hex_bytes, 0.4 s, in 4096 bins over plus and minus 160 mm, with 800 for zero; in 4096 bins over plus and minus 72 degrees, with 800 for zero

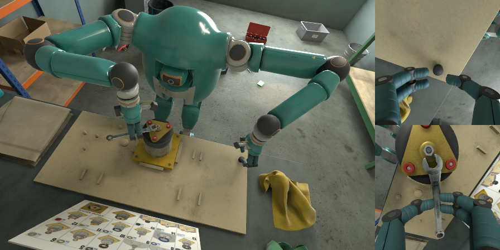R -117 585 369, 3 99 -11, 32 -12 -94, 7, tips 0 -13 129, 12 11 131, -12 11 131. L 325 712 365, 1 100 1, -14 -1 99, 28, tips 0 23 129, 12 -23 131, -12 -22 130. Base. Camera 766, 10 81 58, 99 -12 0

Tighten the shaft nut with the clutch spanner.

80E7FB82A800800800FFF800800800800800800800800800800800800800800800C50800800800800800800800800800800800800
